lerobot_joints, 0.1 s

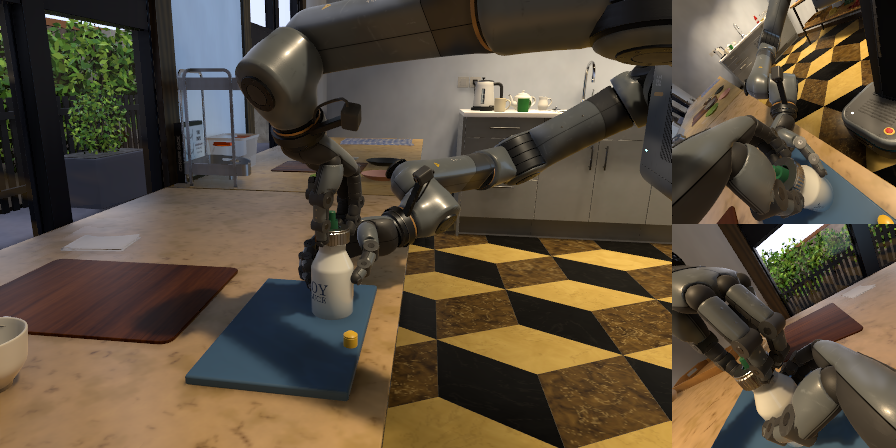R joints 56 14 -60 76 -162 23 -66, 560 281 69, 1 93 -37, 100 0 0, 51, tips 17 10 124, 26 77 125, 6 77 124, -15 74 121. L joints 77 80 -75 90 135 -76 -78, 553 285 132, 1 1 -100, 14 99 1, 44, tips 17 -14 124, 26 -73 125, 6 -75 125, -14 -43 57. Torso joints 536. Camera 332 903 313, 32 -91 -26, -94 -34 0
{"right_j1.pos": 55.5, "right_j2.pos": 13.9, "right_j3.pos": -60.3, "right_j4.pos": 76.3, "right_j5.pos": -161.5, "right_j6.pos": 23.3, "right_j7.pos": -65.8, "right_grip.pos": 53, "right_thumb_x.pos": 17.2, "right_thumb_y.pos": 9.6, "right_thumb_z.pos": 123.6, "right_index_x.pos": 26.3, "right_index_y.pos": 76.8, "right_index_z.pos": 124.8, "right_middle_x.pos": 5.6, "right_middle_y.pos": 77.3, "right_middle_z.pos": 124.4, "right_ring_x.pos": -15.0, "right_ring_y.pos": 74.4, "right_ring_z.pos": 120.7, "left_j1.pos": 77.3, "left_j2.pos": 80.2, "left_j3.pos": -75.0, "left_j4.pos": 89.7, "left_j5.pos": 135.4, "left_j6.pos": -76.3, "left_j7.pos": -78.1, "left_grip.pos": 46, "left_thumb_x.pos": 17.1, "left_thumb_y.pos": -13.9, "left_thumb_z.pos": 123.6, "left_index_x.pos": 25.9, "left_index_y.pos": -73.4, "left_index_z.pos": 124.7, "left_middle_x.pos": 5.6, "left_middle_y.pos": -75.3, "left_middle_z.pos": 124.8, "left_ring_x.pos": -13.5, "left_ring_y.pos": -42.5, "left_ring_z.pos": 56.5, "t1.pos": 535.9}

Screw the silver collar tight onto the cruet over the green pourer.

{"right_j1.pos": 55.5, "right_j2.pos": 13.7, "right_j3.pos": -60.5, "right_j4.pos": 75.9, "right_j5.pos": -161.6, "right_j6.pos": 23.3, "right_j7.pos": -65.8, "right_grip.pos": 38, "right_thumb_x.pos": 17.6, "right_thumb_y.pos": 38.7, "right_thumb_z.pos": 118.6, "right_index_x.pos": 25.3, "right_index_y.pos": 60.7, "right_index_z.pos": 121.8, "right_middle_x.pos": 5.6, "right_middle_y.pos": 69.4, "right_middle_z.pos": 122.5, "right_ring_x.pos": -15.1, "right_ring_y.pos": 70.8, "right_ring_z.pos": 120.1, "left_j1.pos": 76.3, "left_j2.pos": 88.6, "left_j3.pos": -76.3, "left_j4.pos": 101.3, "left_j5.pos": 131.1, "left_j6.pos": -59.4, "left_j7.pos": -56.8, "left_grip.pos": 55, "left_thumb_x.pos": 17.1, "left_thumb_y.pos": -11.9, "left_thumb_z.pos": 123.6, "left_index_x.pos": 26.9, "left_index_y.pos": -81.4, "left_index_z.pos": 124.7, "left_middle_x.pos": 5.6, "left_middle_y.pos": -82.3, "left_middle_z.pos": 124.8, "left_ring_x.pos": -13.5, "left_ring_y.pos": -41.5, "left_ring_z.pos": 61.5, "t1.pos": 535.7}
